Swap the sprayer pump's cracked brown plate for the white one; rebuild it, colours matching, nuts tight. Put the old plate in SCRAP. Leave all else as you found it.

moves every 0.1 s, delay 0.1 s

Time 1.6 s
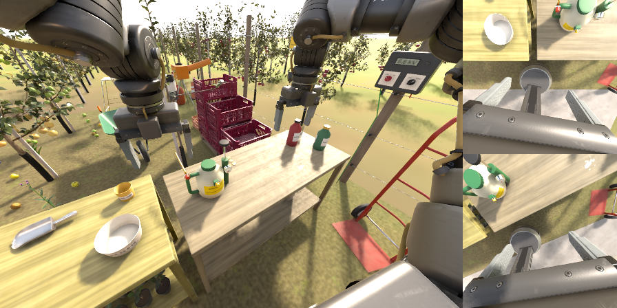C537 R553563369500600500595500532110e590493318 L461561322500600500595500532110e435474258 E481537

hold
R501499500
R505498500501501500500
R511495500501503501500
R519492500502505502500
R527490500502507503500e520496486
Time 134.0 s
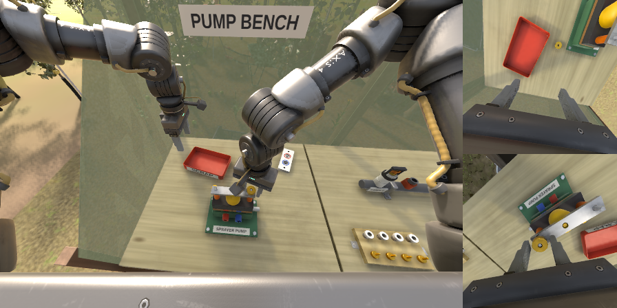C550 R517617308500600500410500543039e564508320 L458602350500600500491500400078e409513318 E500550

hold
hold
hold
hold
R501500500500488500500
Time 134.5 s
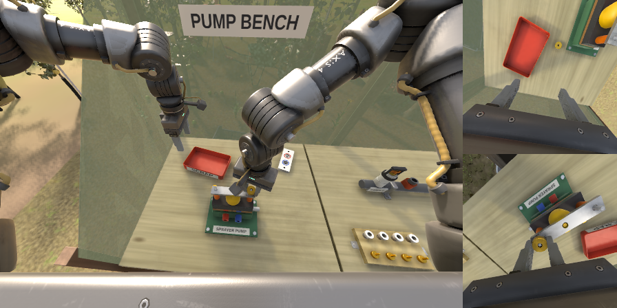C550 R517617308500600500410500543027e564508320 L458602350500600500491500400078e409513318 E500550

R501500500500467500500e499497499
R500499500500452500500
R500499500500446500500
R500499500500445500500e501498499
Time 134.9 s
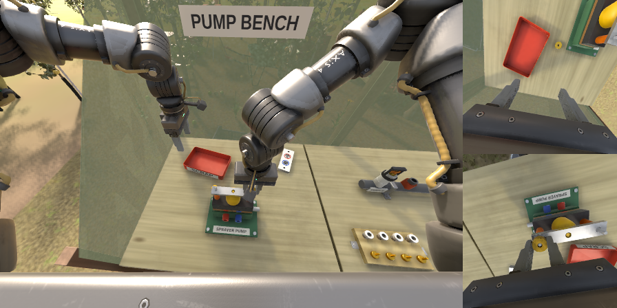C550 R517617308500600500401500487027e564508320 L458602350500600500491500400078e409513318 E500550

R500499499500445500500
R500499499500446500500
R500499499500446500500e501498500
R501499499500445500500
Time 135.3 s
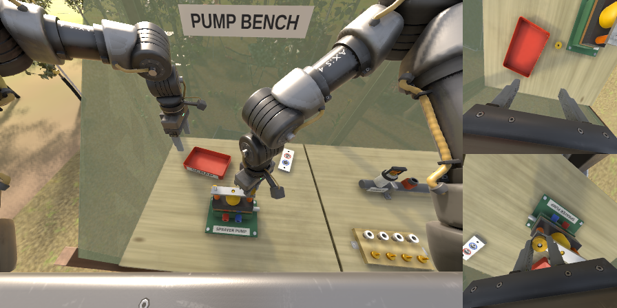C550 R517617308500600500439500421027e563507319 L458602350500600500491500400078e409513318 E500550

R501498499500446500500e500497498
R501498499500445500500
R501498499500445500500e500496498
R501498499499445500500
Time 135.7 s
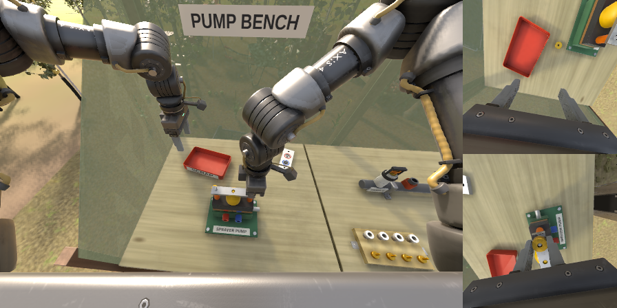C550 R517617307500600500512500401027e563507319 L458602350500600500491500400078e409513318 E500550

R501498499500445500500
R501498499500445500500e500497498
R501498499499445500500
R501497499500445500500
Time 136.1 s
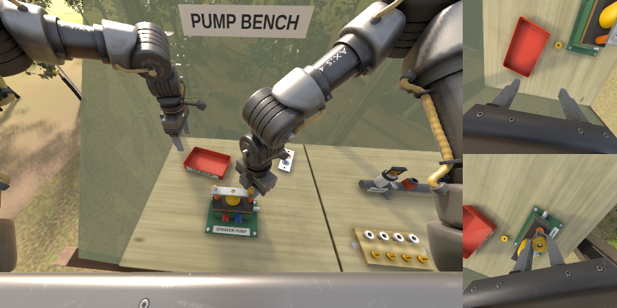C550 R517617307500600500572500430027e563506319 L458602350500600500491500400078e409513318 E500550

R501497499500446500500e499496498
R501497500500446499500
R500498500500445500500
R500500499500456500500
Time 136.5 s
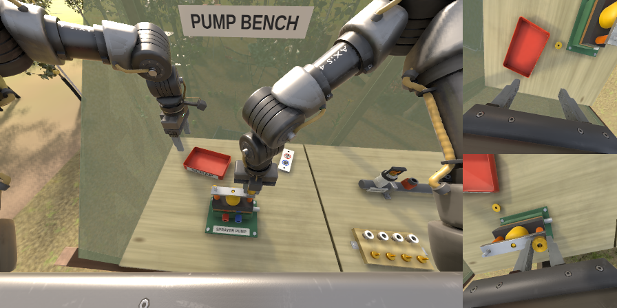C550 R517616308500600500599500511027e563506319 L458602351500600500491500400078e409513318 E500550

R500500500500478500500
hold
hold
hold
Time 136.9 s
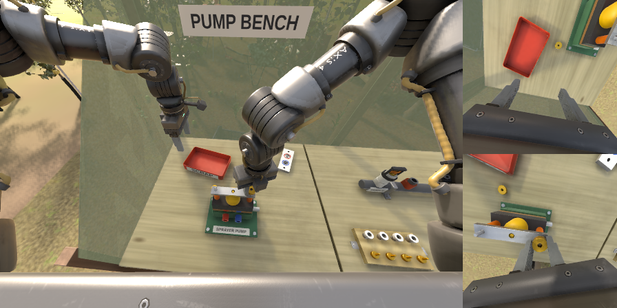C550 R517616308500600500595500530027e563506318 L458602350500600500491500400078e409513318 E500550

R500492500e500490494 L505500494
R500484500e503484491 L512501488
R501479499 L519502480
R502478499500501500500 L525503473
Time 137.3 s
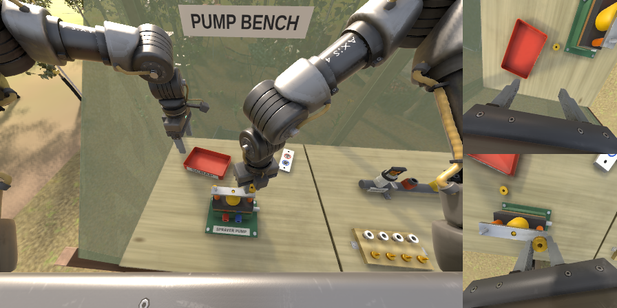C550 R517611308500600500596500530027e564501316 L463603346500600500491500400078e411513318 E500550

R507480501500506500500 L530504467
R514485503500511500500 L533504465
R525497505500515500500 L535504463e527497504
R536509506500516500500 L536504462
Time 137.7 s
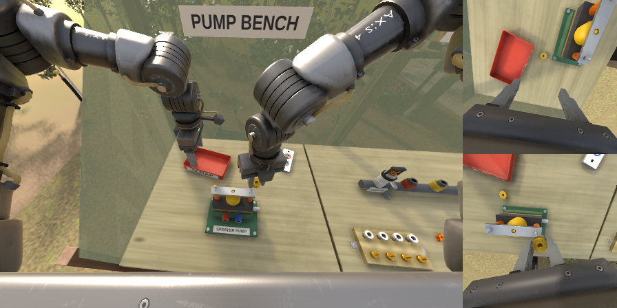C550 R523605309500600500599500516027e572497313 L476604332500600501491501400078e420512321 E500550

R541523507499516500500 L536504463
R541532507500516500500e531525511 L536505463499500500500
R536539507500516500500e526531513 L532504467
R533542506500516499500e531546517 L527504470
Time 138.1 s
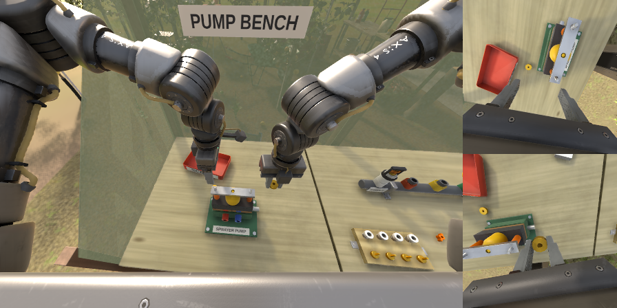C550 R539617312500600499600500493027e585507317 L490606317500600500491500400078e433512322 E500550

R530544505500516499500e536558517 L520503477
R529546505501516500500e535559511 L515502484
R527548505501516500500e533559506 L509501491
R524548505500516500500e529556502
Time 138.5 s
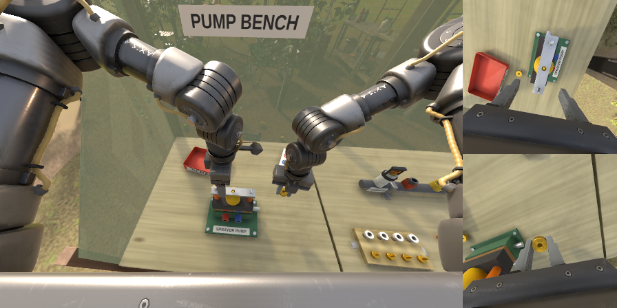C550 R551636314500600499596500471027e599531322 L496607310500600500491500400078e441512322 E500550

R521547503500516500500e524550499
R518546503501516500500e518546497
R514541502501515500500e517544495 Le500501500
R509533502500513500500e514538494
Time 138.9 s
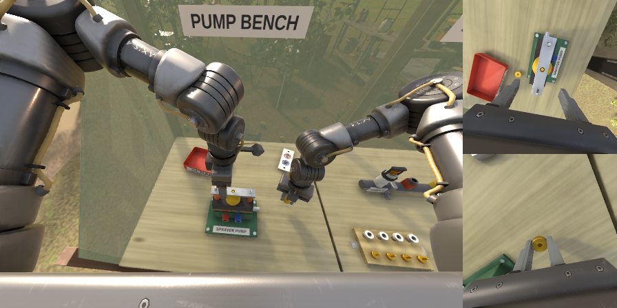C550 R559655315500600499587500450027e609551321 L497607310500600500491500400078e442512322 E500550

R505523501500509500500
R501515500
R499506500
hold
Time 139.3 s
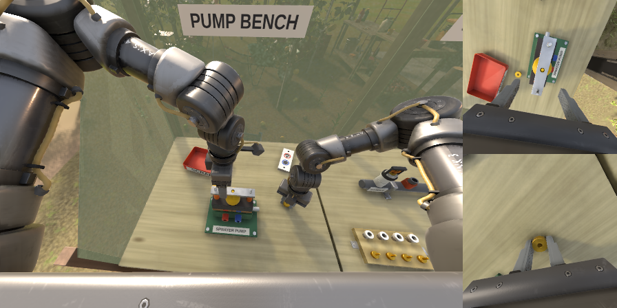C550 R560662315500600500582500443027e610558320 L496607310500600500491500400078e441512322 E500550

hold
hold
R499501500500500500519 L505507500
L509516499
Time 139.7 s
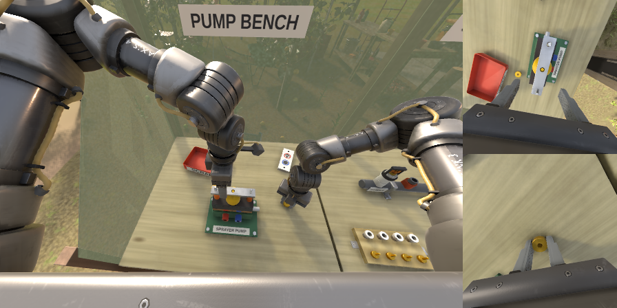C550 R560662315500600500582500443027e610558320 L497607310500600500491500400078e442513322 E500550

L514527498
L516535499
R500500500 L511542499e520532509
L504544499e514532508
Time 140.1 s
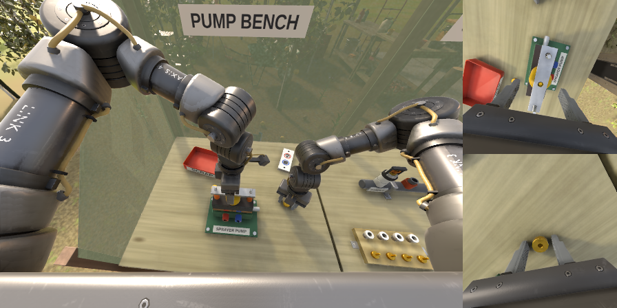C550 R560663315500600500582500443046e610558320 L502621309500600500491500400078e450524325 E500550

L500542499
L500535500
L500525500
L500516500
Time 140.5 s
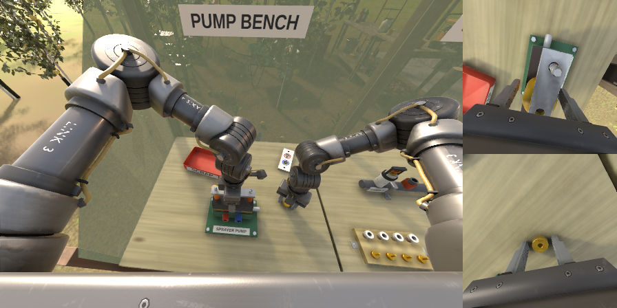C550 R560663315500600500582500443046e610558320 L503636309500600500491500400078e454535328 E500550

L500508500
hold
hold
L499499499500500500460
L500499499500500500460
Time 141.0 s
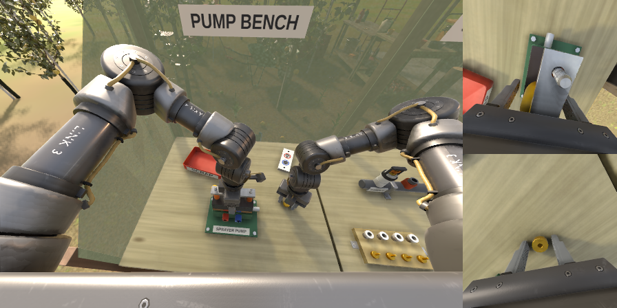C550 R560662315500600500582500443046e610558320 L503638309500600500491500400078e454537328 E500550

L500500500500500500460
L500500500
L500500500500500500460
L500500500500500500490
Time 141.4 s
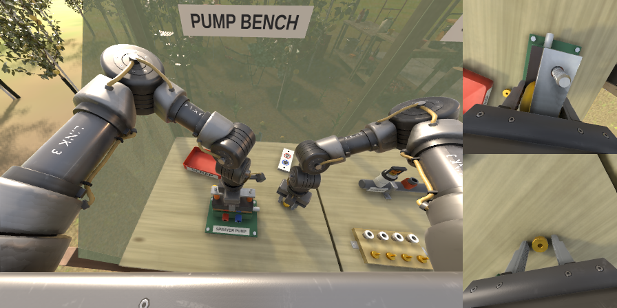C550 R560662315500600500582500443046e610558320 L503638309500600500491500400056e454537328 E500550

L500500500500500500490
L500500501500500500490
L500500503
hold
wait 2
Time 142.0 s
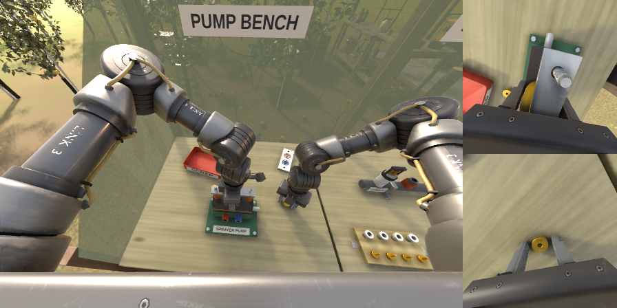C550 R560662315500600500582500443046e610558320 L503638309500600500491500400056e454537328 E500550

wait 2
L500499501
L500497500
L500490500
L500481500
L500470500
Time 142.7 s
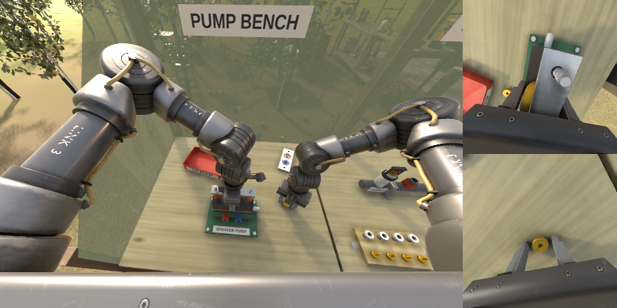C550 R560663315500600500582500443046e610558320 L503636309500600500491500400056e453535327 E500550

L500464500e494469494
L500462500e495467492
L500462500
L500463500
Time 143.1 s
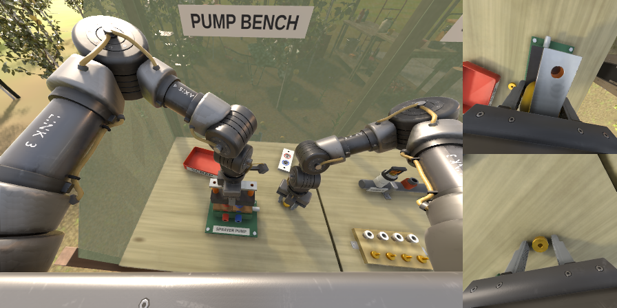C550 R560663315500600500582500443046e610558320 L503622309500600500491500400056e451523325 E500550

L500463500
L500467500
R500498500 L500472499
R500492500 L500476499
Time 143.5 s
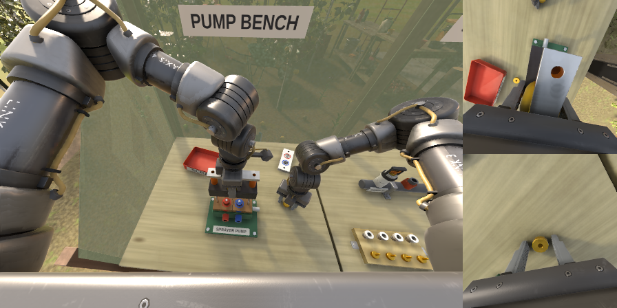C550 R560663315500600500582500443046e610558320 L503609309500600500491500400056e448513322 E500550

R499484500500501500528 L499477501
R496473499500506500500 L495479505
R491465498500512500500 L489483509
R481460497500516500500 L479488518e476491497
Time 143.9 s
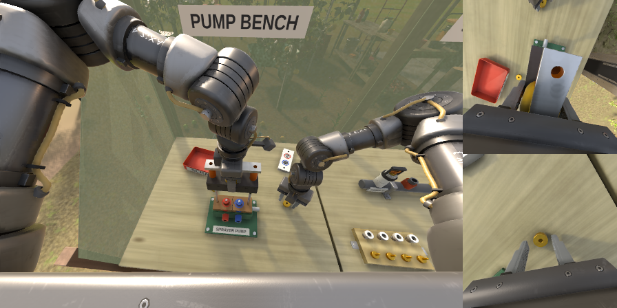C550 R559655315500600500579500439053e609551320 L501600310500600500491500400056e443508320 E500550

R473459496500518500500 L470492527e468495498
R466461496500518500500 L463496534e463499499
R463463495499518500500 L460499537e462503500
R461465494499518500500 L459501537e464504499
